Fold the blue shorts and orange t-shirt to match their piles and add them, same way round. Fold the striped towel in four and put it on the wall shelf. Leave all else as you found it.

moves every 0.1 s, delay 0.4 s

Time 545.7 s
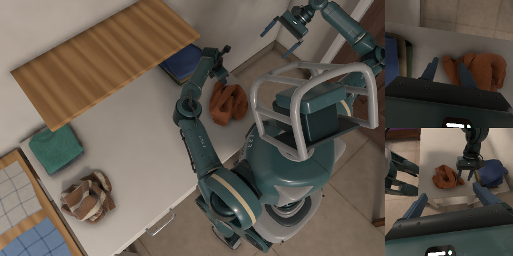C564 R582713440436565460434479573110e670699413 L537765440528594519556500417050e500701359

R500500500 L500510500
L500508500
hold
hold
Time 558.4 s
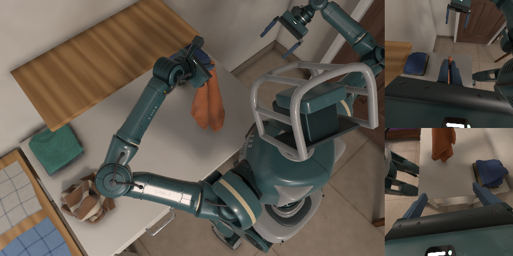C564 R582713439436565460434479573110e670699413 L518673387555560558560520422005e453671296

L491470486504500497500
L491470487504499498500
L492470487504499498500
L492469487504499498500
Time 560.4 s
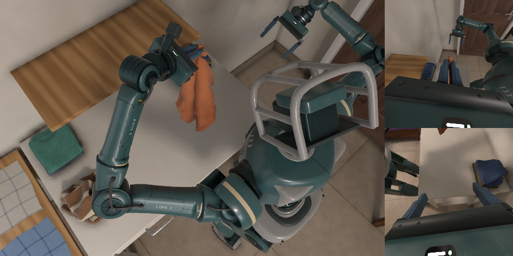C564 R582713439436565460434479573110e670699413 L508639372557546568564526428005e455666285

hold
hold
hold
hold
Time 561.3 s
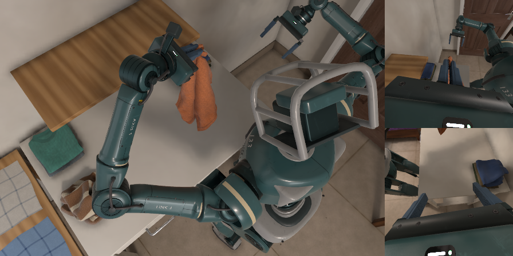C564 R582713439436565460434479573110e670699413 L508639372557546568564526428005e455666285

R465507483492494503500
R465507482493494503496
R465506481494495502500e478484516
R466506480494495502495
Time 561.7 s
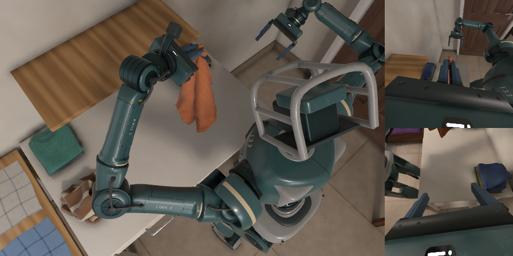C564 R573715436437562454431482571097e666695418 L508639372557546568564526428005e455666285

R467506480494495502500
R468507479493495501496
R468506478494495502500e474501515
R469506477494495502497e474505514
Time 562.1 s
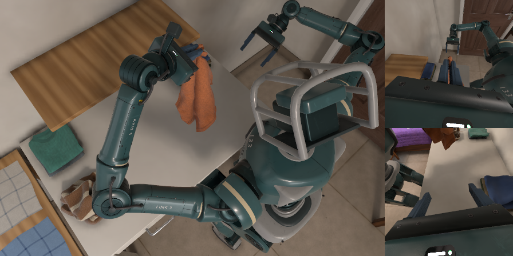C564 R558718428439554442426487566088e656689426 L508639372557546568564526428005e455666285

R470506476494496501500e473506513
R470506476495496501497e472508512
R470507476495496501500e469515512
R470506476494496501497e468518511
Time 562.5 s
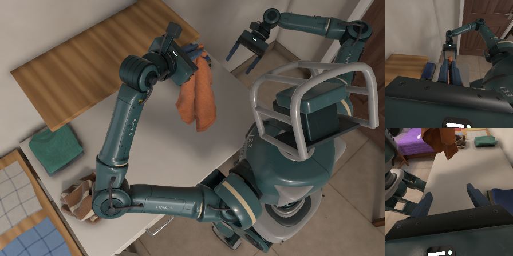C564 R543721418443547433421491561080e644688433 L508639372557546568564526428005e455666285

R470506475495496501500e469518509
R470506474495497501497e468520506 Le500502502
R470506474495497501500e469524504
R472505475495497501500e468523502
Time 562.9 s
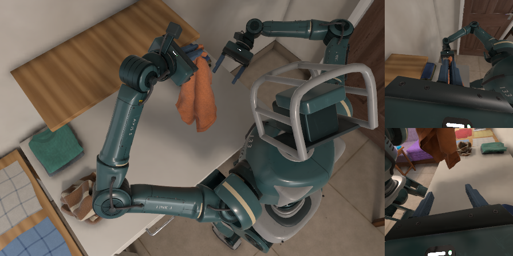C564 R530724408447540426417495556074e631694438 L508639372557546568564526428005e455665285

R478505479496497500500e474520500
R484503485e482515499
R492501493499500500500e492509499
hold
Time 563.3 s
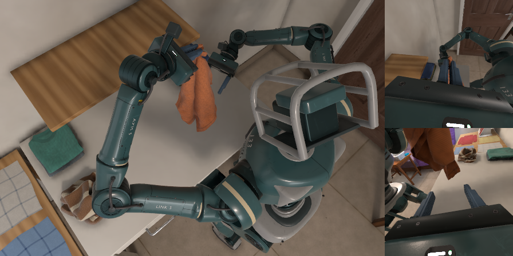C564 R517726397451534420414498552071e617703440 L508639372557546568564526428005e455666285

R500500500500500500500
R500500500
hold
hold
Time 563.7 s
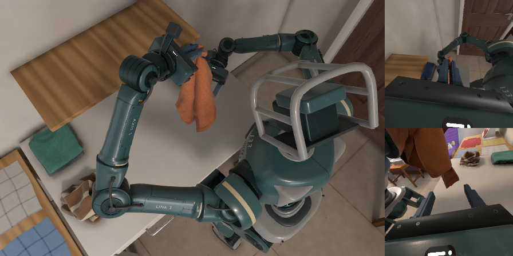C564 R511727391452531418413500550071e612708440 L508639372557546568564526428005e455666285

R498501496
R495503492e495507499
R493505487e493512498
R491507484500500500497e490514497
R490507483
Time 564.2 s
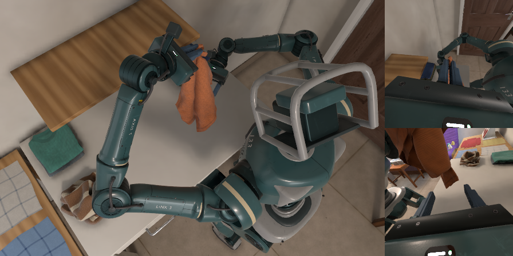C564 R511727391452531418413500550071e611708440 L508639372557546568564526428005e455666285

R490507482
R491507482
R490506482500500500494
R490506482
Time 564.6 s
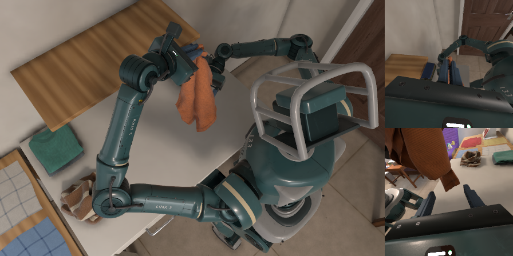C564 R507730384452531418413500550068e607713439 L508639372557546568564526428005e455666285

R490507483500500500496
R492506486
R495504491
R498502496
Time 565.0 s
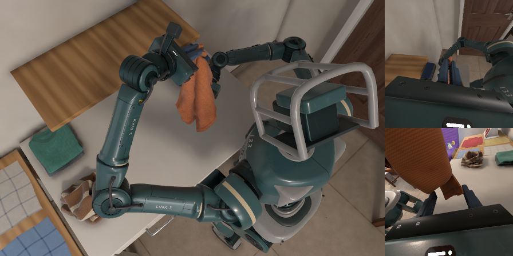C564 R503733377453531418413500550062e602715438 L508639372557546568564526428005e455666285

R499500499
hold
hold
R500500500
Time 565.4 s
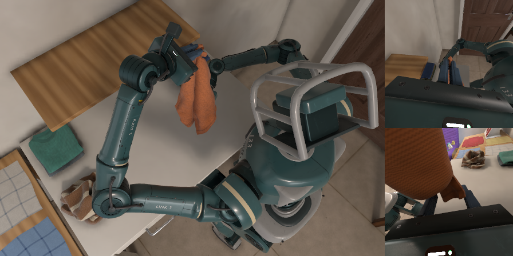C564 R500735372453531417413500550058e598716437 L508639372557546568564526428005e455666285

hold
R500500500500500500485
hold
hold
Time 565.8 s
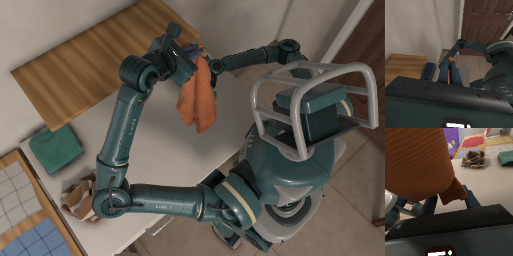C564 R500735372453531418413500550058e598716437 L508639372557546568564526428005e455666285

hold
hold
hold
R500500500500500500490
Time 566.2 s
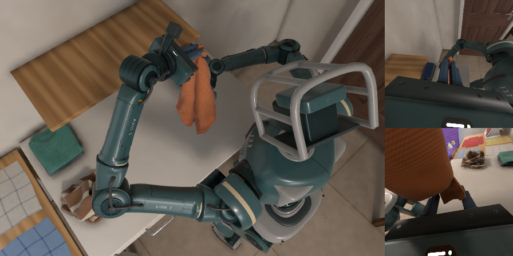C564 R500735372453531418413500550043e598716437 L508639372557546568564526428005e455666285

R500500500500500500490
R500500500500500500490
hold
hold
hold
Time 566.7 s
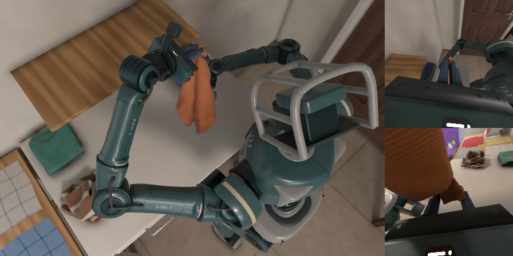C564 R500735372453531418413500550034e598716437 L508639372557546568564526428005e455666285

R500500500500500500490
R500500500500500500490
R500500500500500500493
hold
hold
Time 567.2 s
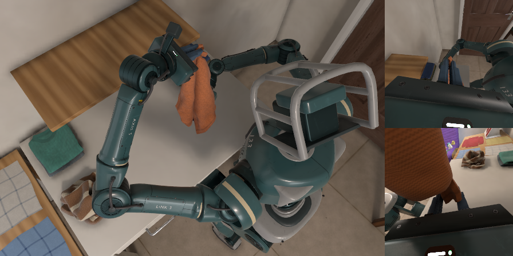C564 R500735372453531418413500550025e598716437 L508639372557546568564526428005e455666285

hold
R500500500500500500493
R500500500500500500493
hold
hold
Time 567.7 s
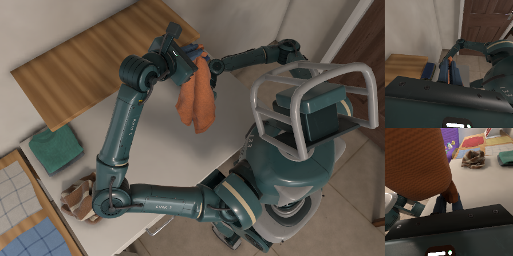C564 R500735372453531418413500550013e598716437 L508639372557546568564526428005e455666285

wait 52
R503498503499502497500e503494502 L497500497
R507496508497504493500 L493500493
R512494512495506490500 L488501489
R515492515493507487500 L485502487501500499500
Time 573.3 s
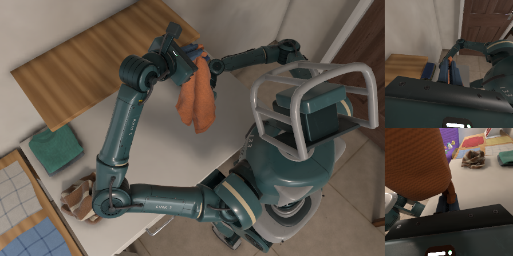C564 R500735372453531418413500550004e598716437 L508639372557546568564526428005e455666285

R515490516492507485500 L485503487
R514488515492507485500 L485504486
R514488515492508486500 L485504486
R515487515493508486500 L486505487
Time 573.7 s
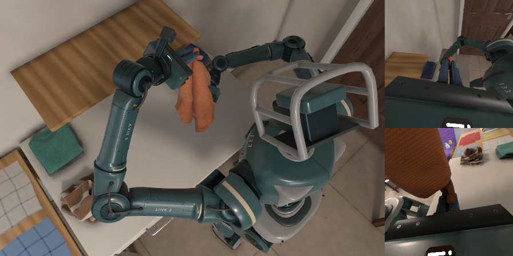C564 R505732377450532419419516556004e605712439 L503639368557545568565526428005e454669281

R515486514492507486500e519491501 L486506487
R514485513492507487500e519495500 L486506487
R513485513493508487500e517497499 L486506487500501499500e501507485
R512484512493508487500e515494499 L486506488
